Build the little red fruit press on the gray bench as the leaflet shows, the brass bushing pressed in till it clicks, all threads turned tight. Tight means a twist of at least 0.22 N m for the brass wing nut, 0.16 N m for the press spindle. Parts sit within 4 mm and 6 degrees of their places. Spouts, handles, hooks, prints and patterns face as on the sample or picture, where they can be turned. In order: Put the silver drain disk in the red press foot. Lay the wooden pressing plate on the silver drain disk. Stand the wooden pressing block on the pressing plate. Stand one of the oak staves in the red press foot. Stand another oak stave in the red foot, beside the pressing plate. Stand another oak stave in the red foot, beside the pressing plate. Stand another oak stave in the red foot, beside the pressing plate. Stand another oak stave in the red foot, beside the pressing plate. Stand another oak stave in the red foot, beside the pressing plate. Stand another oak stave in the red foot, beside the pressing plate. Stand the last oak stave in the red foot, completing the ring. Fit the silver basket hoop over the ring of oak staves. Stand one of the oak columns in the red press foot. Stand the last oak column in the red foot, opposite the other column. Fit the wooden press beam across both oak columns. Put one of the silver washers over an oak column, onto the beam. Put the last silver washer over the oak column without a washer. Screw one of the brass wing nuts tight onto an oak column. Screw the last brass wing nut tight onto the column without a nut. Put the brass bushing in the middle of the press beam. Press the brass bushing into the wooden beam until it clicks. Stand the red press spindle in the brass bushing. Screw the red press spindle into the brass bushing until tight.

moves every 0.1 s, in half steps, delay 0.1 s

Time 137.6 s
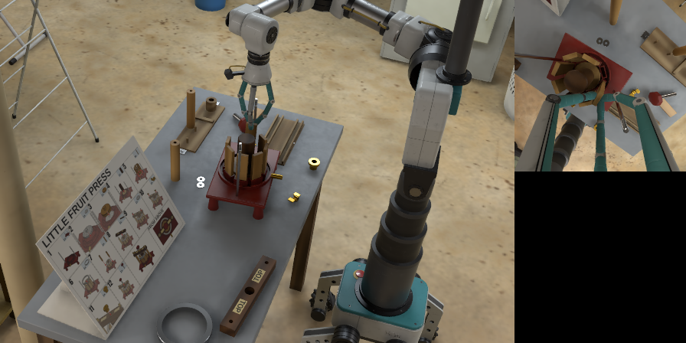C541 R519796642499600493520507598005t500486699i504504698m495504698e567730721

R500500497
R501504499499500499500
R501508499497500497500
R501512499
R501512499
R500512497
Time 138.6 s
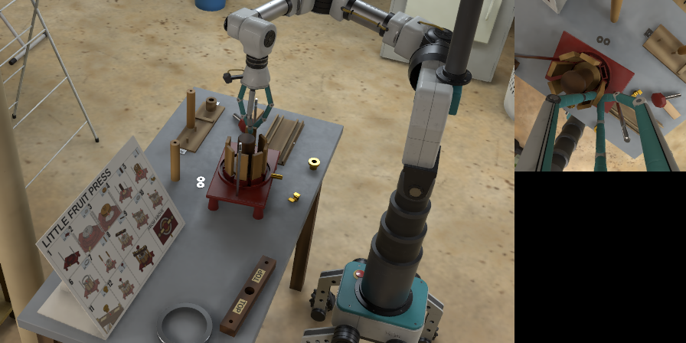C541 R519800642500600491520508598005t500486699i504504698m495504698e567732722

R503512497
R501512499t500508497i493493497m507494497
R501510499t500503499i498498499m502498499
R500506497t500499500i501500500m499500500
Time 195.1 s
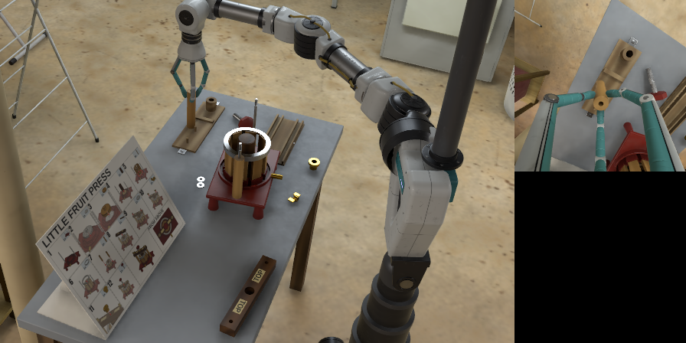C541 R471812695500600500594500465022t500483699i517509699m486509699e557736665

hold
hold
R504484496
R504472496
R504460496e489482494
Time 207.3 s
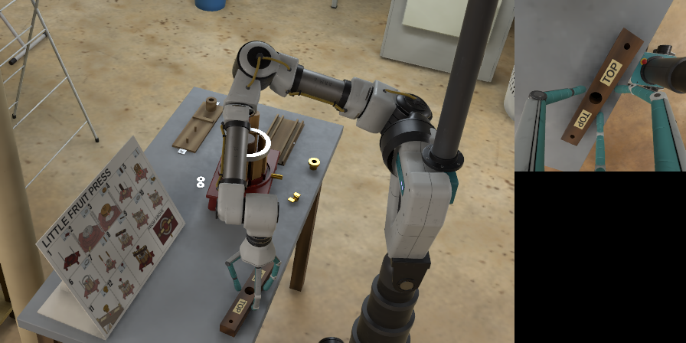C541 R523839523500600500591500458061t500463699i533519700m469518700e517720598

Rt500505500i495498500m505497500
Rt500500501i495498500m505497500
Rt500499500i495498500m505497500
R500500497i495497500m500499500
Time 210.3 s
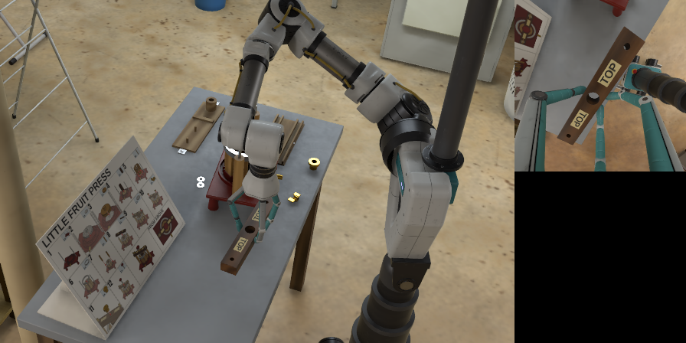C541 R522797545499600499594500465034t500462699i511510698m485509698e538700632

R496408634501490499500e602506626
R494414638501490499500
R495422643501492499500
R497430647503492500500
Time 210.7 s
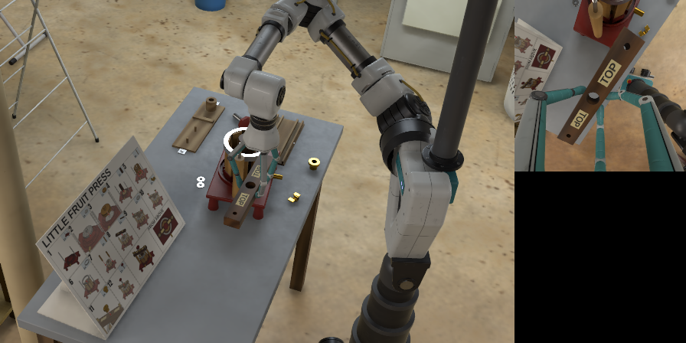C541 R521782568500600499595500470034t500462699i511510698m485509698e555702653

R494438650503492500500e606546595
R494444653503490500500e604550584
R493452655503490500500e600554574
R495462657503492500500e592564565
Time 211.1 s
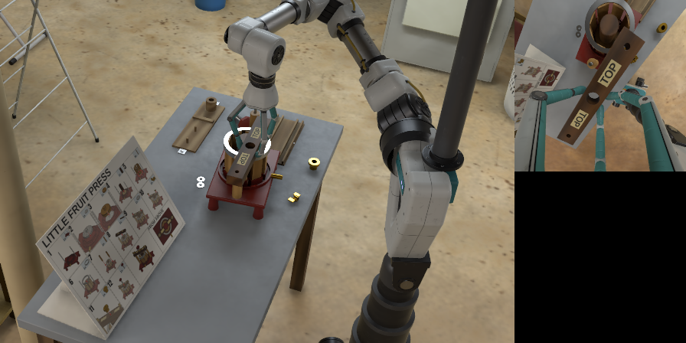C541 R520772593500600499597500475034t500462699i511510698m485509698e572710667

R495478651503494500500e587564556
R494492638503494500500e573562544
R495510610e557552532
R497524579e543542523
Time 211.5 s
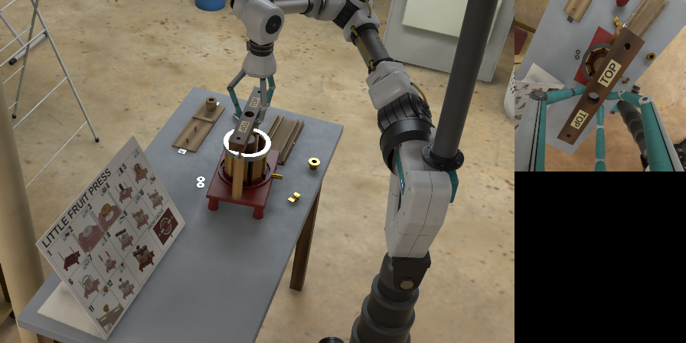C541 R518769618500600499598500479034t500462699i511510698m485509698e585720675

R498534545503498500500
R501534521
R501524504
hold
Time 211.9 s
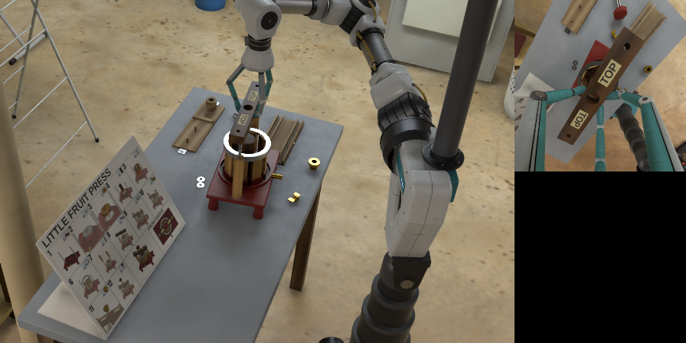C541 R518775627500600500598500480034t500462699i511510698m485509698e588724677

hold
hold
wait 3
R504498499499498501500
R508502500496496501500
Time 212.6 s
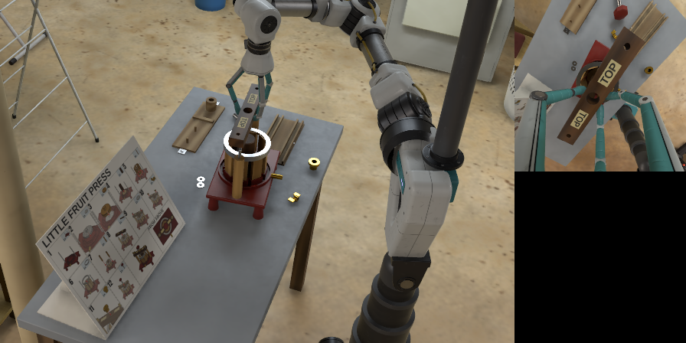C541 R518776627500600500598500480034t500462699i511510698m485509698e588724677

R511504500494494503500
R510508499
R506510497
R503510497
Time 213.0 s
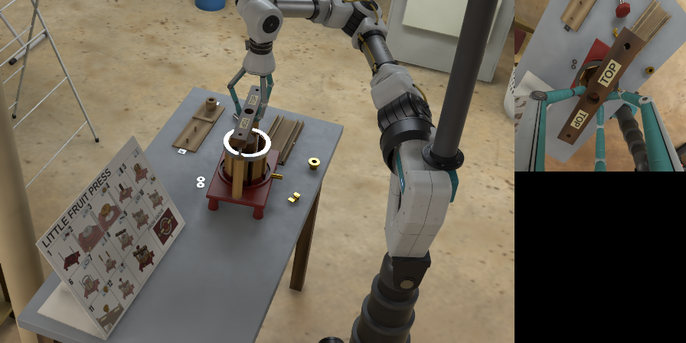C541 R519777627499600498598501483034t500462699i511510698m485509698e590726678

R500510497
R503508497
R503506497
hold
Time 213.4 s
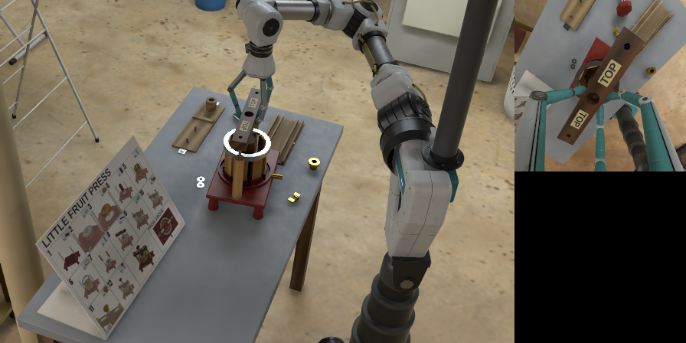C541 R519779627499600498599501483034t500462699i511510698m485509698e591727678

hold
hold
R503506497
R503520497
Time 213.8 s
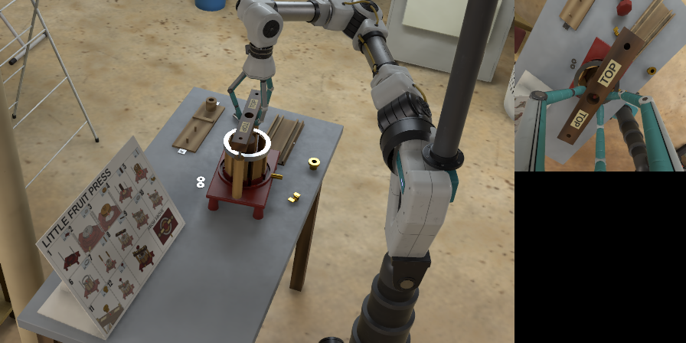C541 R519780627499600497598501483034t500462699i511510698m485509698e591727678

R503536497
R501544499
R500540497
R502534496t500516497i497493498m501494499
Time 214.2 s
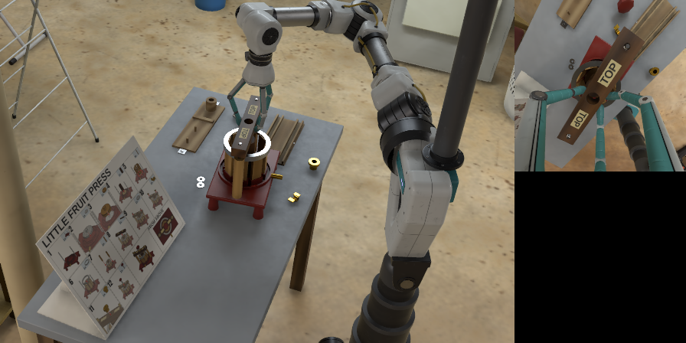C541 R519787627499600497598501483034t500462699i511510698m485509698e592730678

R502522496t500505499i500496499m500497499
Rt500499500i501500500m499500500
Rt500498500i502500500
R501502499t500498500i503500500m498501500
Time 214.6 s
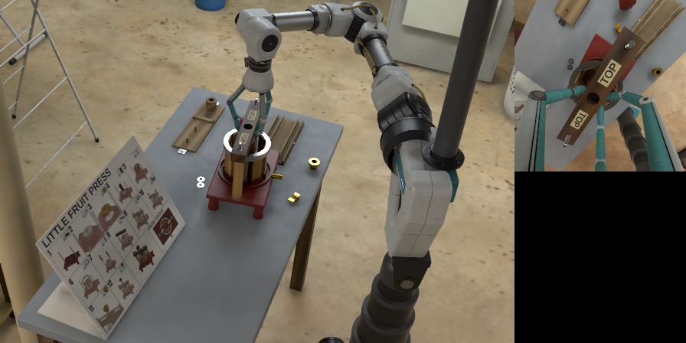C541 R519790627499600498598501483037t500460699i512511698m484510698e592731679

Rt500498500i503501500m497501500
Rt500495500i508503501m492504501
Rt500491500i520509501m482509501
Rt500494500i520509501m484509501
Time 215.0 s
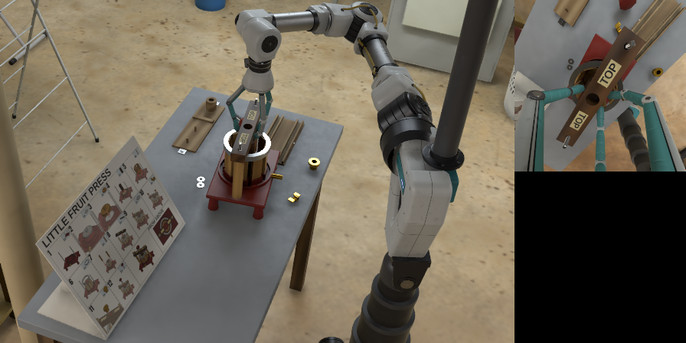C541 R519790627499600498598501483054t500454699i521515699m475515699e592731679

R503496497t500498500m489506501
Rt500503500
R503488497t500504500
R503474497t500504500
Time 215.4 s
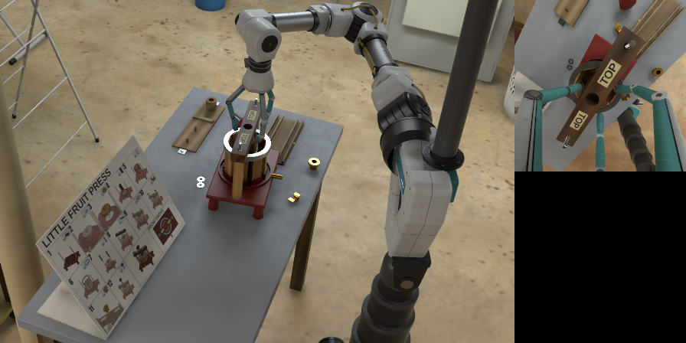C541 R519790627499600497598501483072t500454699i535521699m465520700e592731679

R503454497t500504500
R502432496t500503500
R500424497
R502432496t500501500
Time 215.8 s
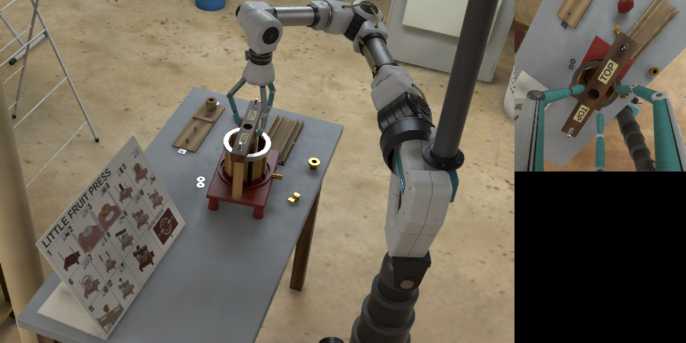C541 R519780627498600497598501483070t500458699i535521699m465520700e591728678

R503450497e500484497
hold
hold
hold
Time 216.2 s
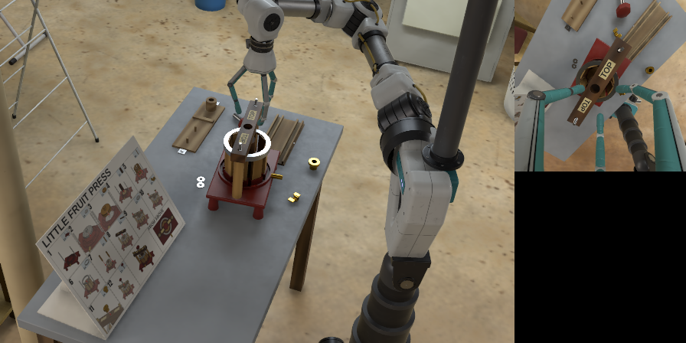C541 R519775627499600497598501483070t500458699i535521699m465520700e590726677

hold
hold
B501499493
B501497480
B502495465
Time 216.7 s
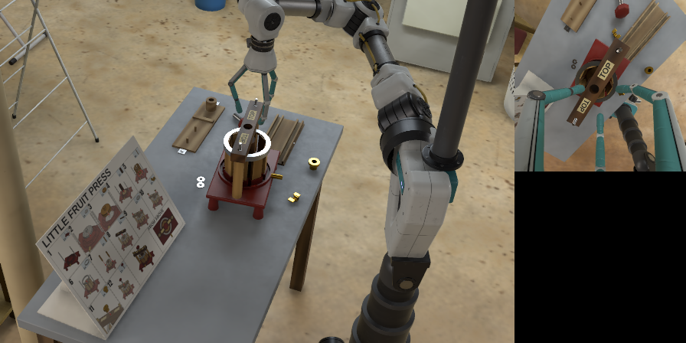C541 R521775629499600498598501480070t500458699i535521699m465520700e594726679

B503493451
B505491440
B505489433
B505489429
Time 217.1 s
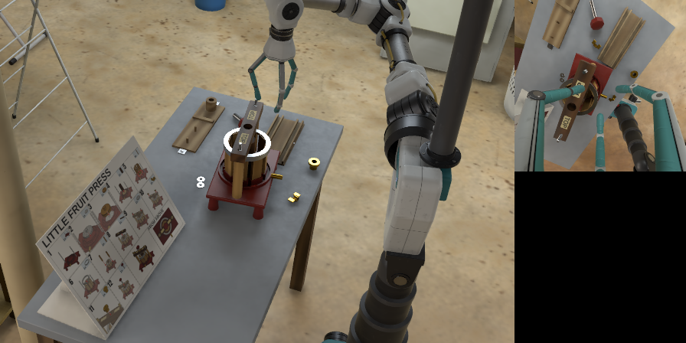C541 R537775648498600498593501464070t500458699i535521699m465520700e617726684

B505489427
R502496496 B504490430
B504491437
B503493447
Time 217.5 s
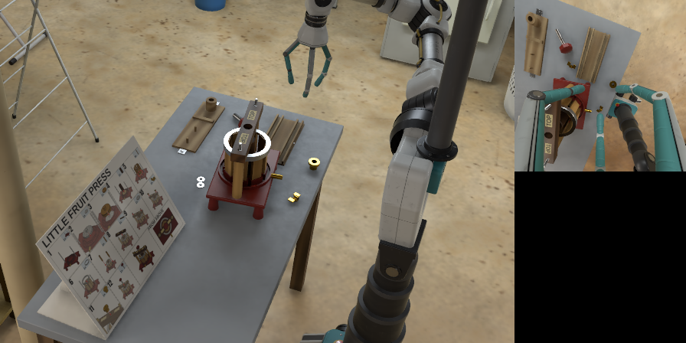C541 R561775667498600498584501446070t500458699i535521699m465520700e646726685

B503494459
B502496474
B501498489
hold
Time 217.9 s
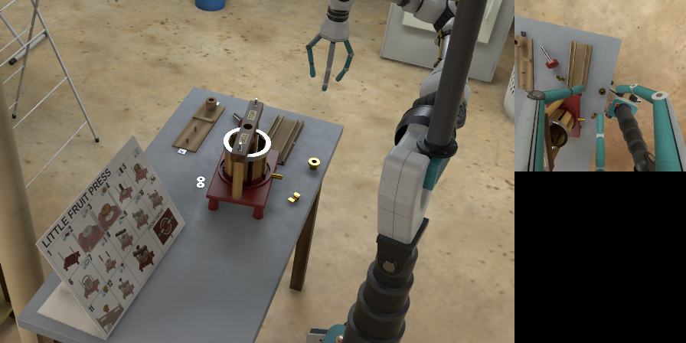C541 R572775673497600498579501439070t500458699i535521699m465520700e658725684

hold
hold
hold
hold
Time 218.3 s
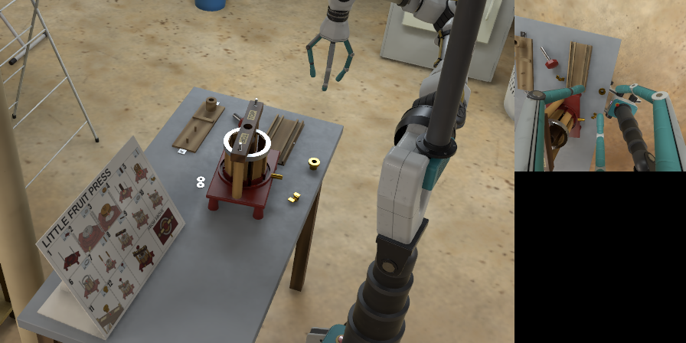C541 R571775672498600498579501439070t500458699i535521699m465520700e658725684

R489492491t500505500i496497501m505497500
R472484482500498500500t500511500i491494501m510494500
R446476468t500512500i490494500m510494500
R423468454500496500500t500512500i489494500m511494500
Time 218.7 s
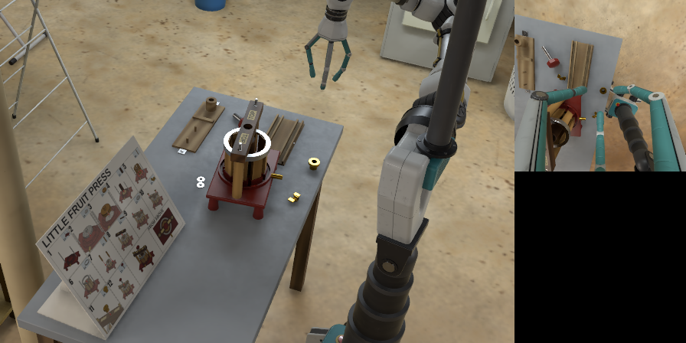C541 R567773671498600498579501439050t500468699i527516700m473516700e654723685

R396464440501494499500t500507500i495497500m505497500
R378462430501492501500t500505499i493496498m507496498e383426491
R367468424501492501500t500501500i498499500m502499500
R362474421501492501500i499499500
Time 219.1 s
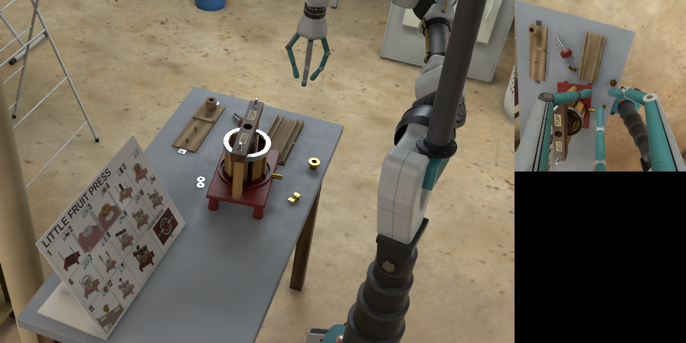C541 R549768661498600499582501442033t500476699i519512698m481511699e634710684

R360484419500490500500t500506499i494496499m506496499
R358496419500490500500t500501500i499499500m501499500e357460460
R359510420500488500500t500501500i498499500m502499500
R362524421501488501500t500506499i492496498m508496498
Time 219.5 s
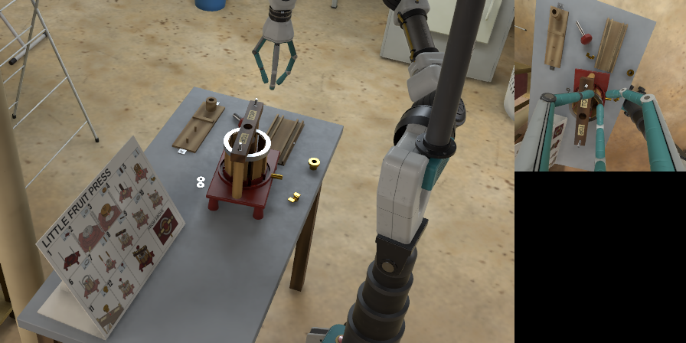C541 R522767647500600499585500448028t500478699i517510699m483510699e609702677

R366540422501488501500t500501500i499499500m501500500
R371558425501490501500t500506499i493496498m507496498
R381580433501490501500t500497501i505503502m494503502
R392598439501490501500
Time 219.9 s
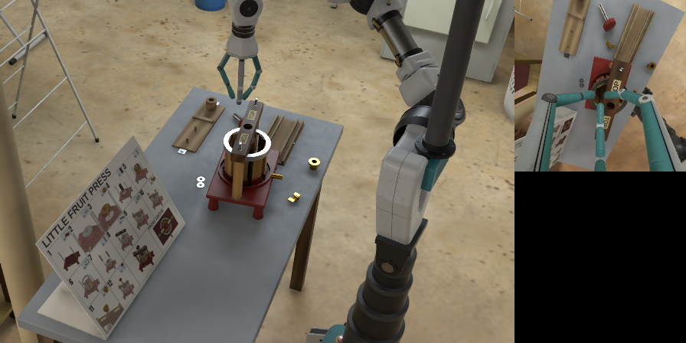C541 R503776637500600500588500453017t500483698i512507698m488507698e586704668

R409616448500488503500e408554462
R423630454500488503500
R439640463501490501500
R452648471501490501500
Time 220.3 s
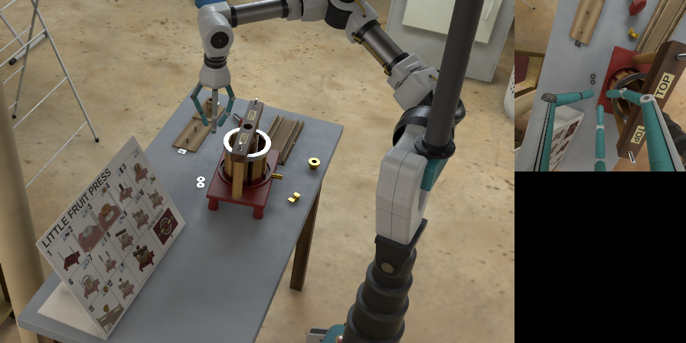C541 R487800628500600500591500459028t500480699i517510700m482510700e571713662

R464650479501492501500
R477650483501492501500
R486634488501494501500
R493614493501494501500
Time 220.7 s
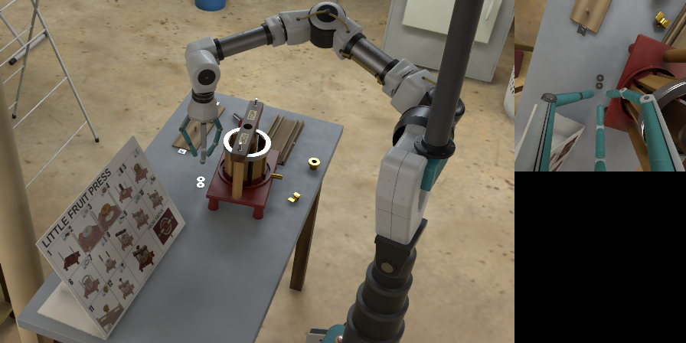C541 R483821626501600500593500463028t500480699i517510700m482510700e563727659

R496584496e486544494
R500560497
R500534497
hold
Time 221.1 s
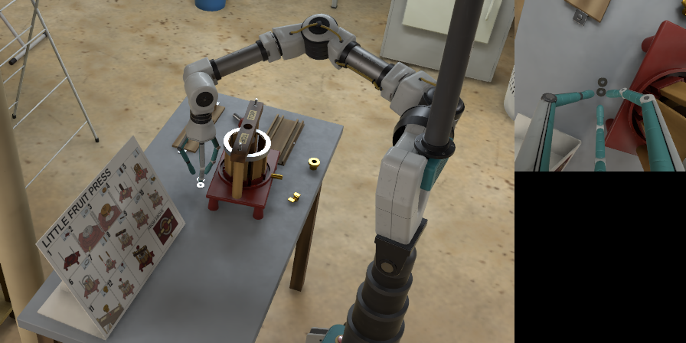C541 R483834626500600501593500464028t500480699i517510700m482510700e561732658

hold
hold
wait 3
R496504490497500503500
R491512484493498507500
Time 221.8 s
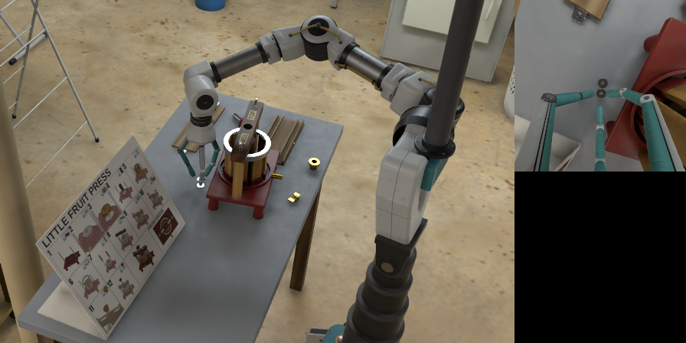C541 R483835626500600500593501464028t500480699i517510700m482510700e561733658

R487524480491498508500
R488530481491498508500
R491530484
R493526490
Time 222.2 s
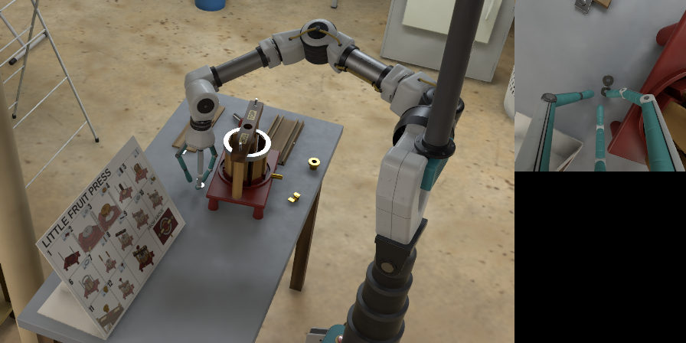C541 R480839623496600496594503465028t500480699i517510700m482510700e561737659

R493518487
R489508483500500503500
R484506477i502500501
R483506475
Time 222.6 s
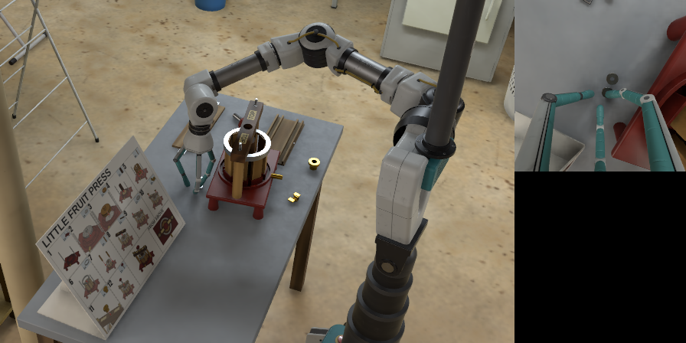C541 R479841621495600495594503465027t500480699i516509698m482510700e560738657

R483506475i503501502
R484504477i503501502
R489494483501500499500i504502502
R496484490503500497500
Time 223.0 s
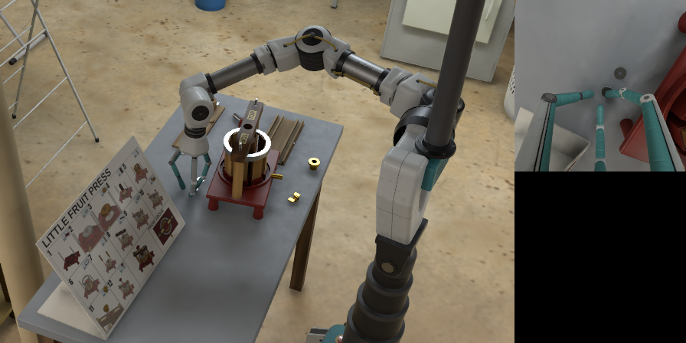C541 R476841618495600495594503465027t500480699i517509699m482510700e557739654

R507474502505500493500i503502502
R517468509505500493500
R521468514506500495500i499500500
R521474514506500495500i498499499
